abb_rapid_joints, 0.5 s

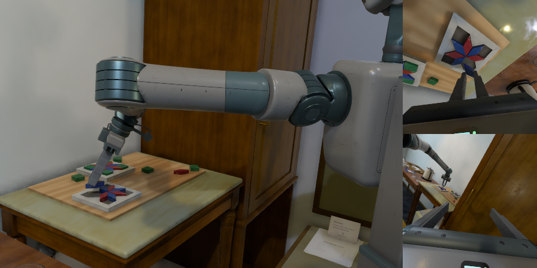R joints 10 36 29 128 -65 80 -53, 457 -269 304, 35 93 -7, 88 -30 37, 128. L joints 31 95 -47 112 62 -79 108, 415 709 74, 6 43 -90, -99 13 0, 22. Torso joints 752. Base. Camera -722 767 509, 92 -32 -24, -31 -95 6
T_ROB_R: MoveAbsJ [10.0,35.7,29.1,127.6,-64.9,79.8,-52.7], vmax, fine, tool0;
T_ROB_R: g_MoveTo 128.0;
T_ROB_L: MoveAbsJ [30.7,94.9,-47.4,111.6,61.9,-79.4,107.9], vmax, fine, tool0;
T_ROB_L: g_MoveTo 21.7;
Set_torso [752.1];
Set_base [0.0,0.0,0.0];

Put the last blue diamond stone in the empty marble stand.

T_ROB_L: MoveAbsJ [30.2,94.2,-47.9,112.4,61.5,-81.4,112.5], vmax, fine, tool0;
T_ROB_L: g_MoveTo 0.0;
Set_base [-0.1,0.1,0.0];
